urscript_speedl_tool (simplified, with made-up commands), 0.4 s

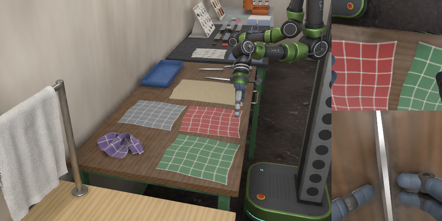R 461 740 1965, -10 99 3, -94 -10 33, 26, tips 0 -22 130, 12 21 131, -12 21 131. L 292 602 1230, 0 100 0, -28 0 -96, 126, tips 0 75 145, 12 -74 147, -12 -74 147. Base. Camera 1585, -1 45 89, 100 3 0

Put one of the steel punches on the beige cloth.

right: speedl(in_tool([0.000, -0.001, 0.009, 0.00, 0.00, 0.00]), a=5)
right: rq_move(203)
right: set_thumb([0.000, 0.000, 0.000])
right: set_index([0.000, 0.000, 0.000])
right: set_middle([0.000, 0.000, 0.000])
left: speedl(in_tool([0.000, 0.000, 0.000, 0.00, 0.00, 0.00]), a=5)
left: rq_move(0)
left: set_thumb([0.000, 0.000, 0.000])
left: set_index([0.000, 0.000, 0.000])
left: set_middle([0.000, 0.000, 0.000])
set_base([0.000, 0.000, 0.000])
